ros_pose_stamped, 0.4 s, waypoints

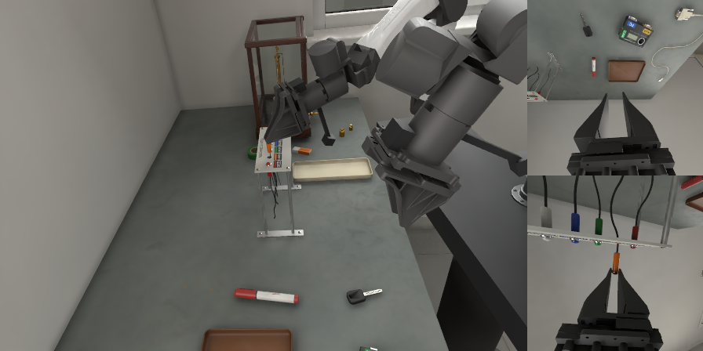R 520 -125 1029, 94 19 -28, -20 98 0, 12. L 367 230 1090, 50 0 -87, 0 100 -1, 25. Camera 554 592 1445, -1 -81 -58, -99 9 -11
right_pose: {position: {x: 0.5202, y: -0.1251, z: 1.0291}, orientation: {x: -0.079, y: 0.797, z: 0.061, w: 0.595}}
right_gripper: {position: 0.0118}
left_pose: {position: {x: 0.3674, y: 0.2298, z: 1.0898}, orientation: {x: -0.003, y: 0.966, z: -0.003, w: 0.257}}
left_gripper: {position: 0.0249}

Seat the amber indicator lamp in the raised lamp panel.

right_pose: {position: {x: 0.5201, y: -0.1253, z: 1.0230}, orientation: {x: -0.079, y: 0.797, z: 0.061, w: 0.595}}
right_gripper: {position: 0.0091}
left_pose: {position: {x: 0.3675, y: 0.2298, z: 1.0897}, orientation: {x: -0.003, y: 0.966, z: -0.003, w: 0.258}}
